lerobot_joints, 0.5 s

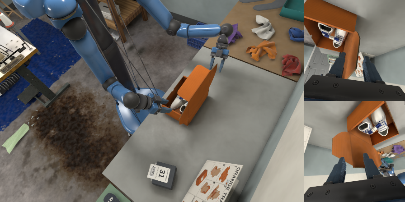R joints 15 12 114 41 -101 -52, 552 -189 1115, 43 56 -71, -81 59 -2, 46. L joints 15 30 73 46 -101 -82, 630 196 1050, 16 -69 -71, 98 22 1, 46. Torso joints 802. Base. Camera 901 -555 2030, -41 32 -85, 79 59 -15
{"right_j1.pos": 14.6, "right_j2.pos": 11.8, "right_j3.pos": 114.0, "right_j4.pos": 41.4, "right_j5.pos": -101.3, "right_j6.pos": -51.7, "right_grip.pos": 49, "left_j1.pos": 14.7, "left_j2.pos": 30.2, "left_j3.pos": 73.1, "left_j4.pos": 46.0, "left_j5.pos": -100.6, "left_j6.pos": -82.3, "left_grip.pos": 48, "t1.pos": 801.7, "forward.pos": 0.0, "left.pos": 0.0, "turn_left.pos": 0.0}

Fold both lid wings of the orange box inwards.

{"right_j1.pos": 16.9, "right_j2.pos": 28.5, "right_j3.pos": 85.1, "right_j4.pos": 45.1, "right_j5.pos": -107.2, "right_j6.pos": -74.9, "right_grip.pos": 49, "left_j1.pos": 14.9, "left_j2.pos": 30.9, "left_j3.pos": 72.4, "left_j4.pos": 43.2, "left_j5.pos": -101.2, "left_j6.pos": -82.9, "left_grip.pos": 48, "t1.pos": 801.7, "forward.pos": 0.0, "left.pos": -0.1, "turn_left.pos": 0.0}
